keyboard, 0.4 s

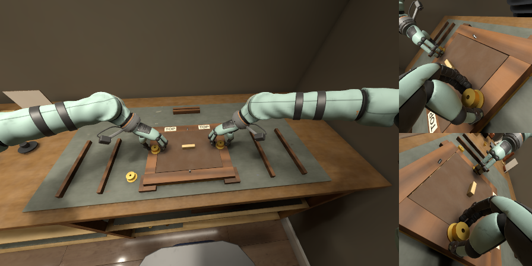R 89 414 316, 0 100 0, -100 0 9, 36, tips 12 15 104, 20 63 105, 5 64 105. L -158 414 291, 0 100 0, -100 0 0, 37, tips 13 -14 104, 20 -64 105, 5 -63 105. Base. Camera 464, 1 75 67, 100 -2 0

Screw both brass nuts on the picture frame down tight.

R> a1 s1 q19 x14 thumb 1 8 -1 index 0 -10 0 middle 1 -8 1 L> a1 q18 x13 thumb 0 -6 0 index 0 9 0 middle 0 7 0
